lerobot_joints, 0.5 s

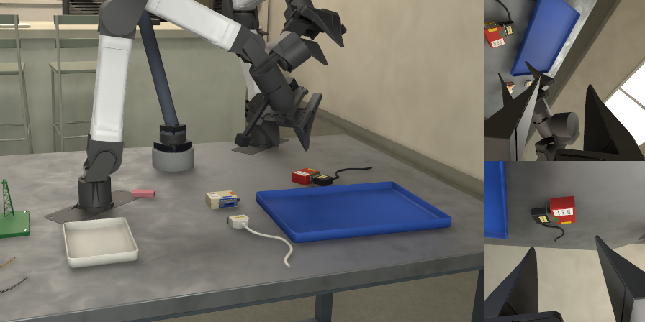R joints 52 8 108 27 73 -29, 297 46 97, 13 63 -76, -99 9 -9, 75. L joints 26 -37 109 58 82 -80, 305 202 284, 62 -46 -63, 66 -13 74, 59. Camera 917 -1048 434, -54 79 -29, 82 57 3
{"right_j1.pos": 51.6, "right_j2.pos": 7.6, "right_j3.pos": 108.1, "right_j4.pos": 27.2, "right_j5.pos": 73.0, "right_j6.pos": -29.2, "right_grip.pos": 100, "left_j1.pos": 25.8, "left_j2.pos": -36.7, "left_j3.pos": 108.7, "left_j4.pos": 57.9, "left_j5.pos": 81.5, "left_j6.pos": -80.3, "left_grip.pos": 79}

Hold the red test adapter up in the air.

{"right_j1.pos": 51.9, "right_j2.pos": 16.2, "right_j3.pos": 109.0, "right_j4.pos": 21.5, "right_j5.pos": 73.9, "right_j6.pos": -26.2, "right_grip.pos": 100, "left_j1.pos": 25.8, "left_j2.pos": -36.7, "left_j3.pos": 108.7, "left_j4.pos": 57.9, "left_j5.pos": 81.5, "left_j6.pos": -80.4, "left_grip.pos": 79}
